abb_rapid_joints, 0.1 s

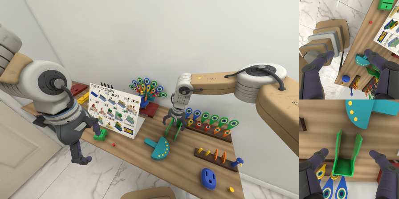R joints 95 18 -112 82 -69 7 94, 435 -199 889, 0 0 -100, 50 87 1, 91, tips 0 -54 146, 0 53 147. L joints 131 22 -97 130 -70 33 16, 270 151 1096, 0 -1 -100, 100 -8 1, 65, tips 0 42 146, 0 -40 147. Torso joints 538. Base. Head -7 41. Camera 103 -10 1416, 75 -9 -66, -12 -99 0
T_ROB_R: MoveAbsJ [95.0,18.4,-112.4,81.7,-69.2,6.7,93.9], vmax, fine, tool0;
T_ROB_R: g_MoveTo 90.6;
T_ROB_R: Set_thumb [0.0,-53.9,146.4];
T_ROB_R: Set_index [0.0,53.3,146.9];
T_ROB_L: MoveAbsJ [131.0,22.1,-97.4,129.7,-70.5,32.8,16.4], vmax, fine, tool0;
T_ROB_L: g_MoveTo 65.4;
T_ROB_L: Set_thumb [0.0,41.6,146.2];
T_ROB_L: Set_index [0.0,-40.4,146.8];
Set_torso [538.2];
Set_base [0.0,0.0,0.0];
Set_head [-7.2,41.0];

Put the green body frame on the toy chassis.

T_ROB_R: MoveAbsJ [93.0,18.2,-113.7,72.1,-68.4,8.7,93.5], vmax, fine, tool0;
T_ROB_R: g_MoveTo 91.0;
T_ROB_R: Set_thumb [0.0,-53.2,146.3];
T_ROB_R: Set_index [0.0,53.7,146.9];
T_ROB_L: MoveAbsJ [130.9,22.1,-97.5,129.7,-70.4,32.7,16.4], vmax, fine, tool0;
T_ROB_L: g_MoveTo 65.8;
T_ROB_L: Set_thumb [0.0,41.7,146.2];
T_ROB_L: Set_index [0.0,-40.7,146.8];
Set_head [-7.3,41.0];
